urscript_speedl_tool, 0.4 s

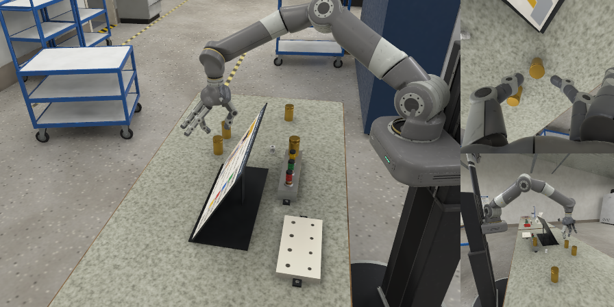R -63 732 1351, 1 100 0, -95 1 -32, 53, tips 0 -39 175, 30 124 157, 0 37 178, -30 125 157. Base. Camera 854, -1 54 84, 100 2 0

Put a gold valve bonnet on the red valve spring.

speedl(in_tool([-0.001, 0.003, 0.007, 0.00, 0.00, 0.00]), a=5)
rq_move(166)
set_thumb([0.000, 0.000, 0.000])
set_index([0.000, 0.000, 0.000])
set_middle([0.000, 0.000, 0.000])
set_ring([0.000, 0.000, 0.000])
set_base([0.000, 0.000, 0.000])
